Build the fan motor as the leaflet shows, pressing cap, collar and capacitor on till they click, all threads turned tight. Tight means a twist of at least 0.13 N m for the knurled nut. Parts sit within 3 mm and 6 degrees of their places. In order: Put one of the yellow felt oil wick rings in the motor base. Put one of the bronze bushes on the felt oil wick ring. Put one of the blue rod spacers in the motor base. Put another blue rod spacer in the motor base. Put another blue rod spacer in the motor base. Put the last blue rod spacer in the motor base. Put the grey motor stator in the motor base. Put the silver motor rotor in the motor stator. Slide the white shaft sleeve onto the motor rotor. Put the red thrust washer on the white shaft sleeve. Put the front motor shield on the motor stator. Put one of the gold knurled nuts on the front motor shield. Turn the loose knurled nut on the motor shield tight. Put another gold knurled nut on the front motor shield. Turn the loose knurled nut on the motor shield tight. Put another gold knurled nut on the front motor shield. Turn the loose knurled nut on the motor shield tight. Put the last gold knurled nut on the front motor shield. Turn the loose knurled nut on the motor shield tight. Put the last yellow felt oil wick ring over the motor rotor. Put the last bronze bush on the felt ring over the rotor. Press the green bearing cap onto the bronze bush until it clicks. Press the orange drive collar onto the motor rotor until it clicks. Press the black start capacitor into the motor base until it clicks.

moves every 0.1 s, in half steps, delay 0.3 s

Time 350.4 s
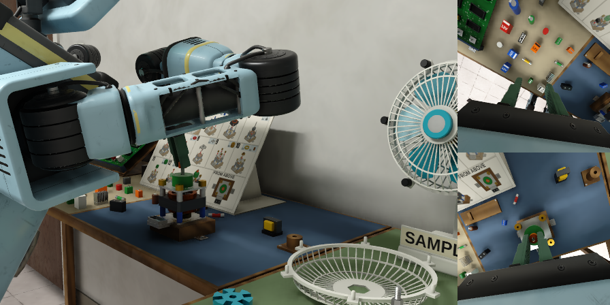C510 R476557533521597515557500418016e517508469 L404554600500600500588500453047e330515610

R498504501500500500510
R498504501500500500509
R500504500
hold
hold
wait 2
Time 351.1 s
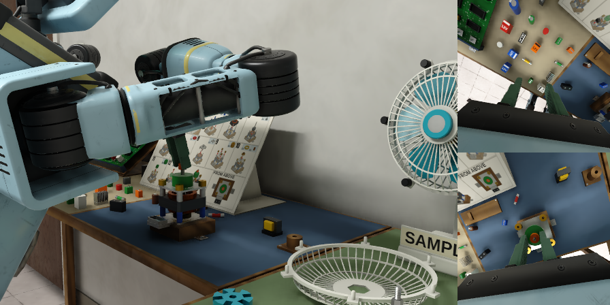C510 R475557533521597515557500418025e517508469 L404554600500600500588500453047e330515610

hold
hold
R501502497
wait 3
R500474500 L515514482
R500450500 L535530464500498500500
R501448497 L550544450500496500500
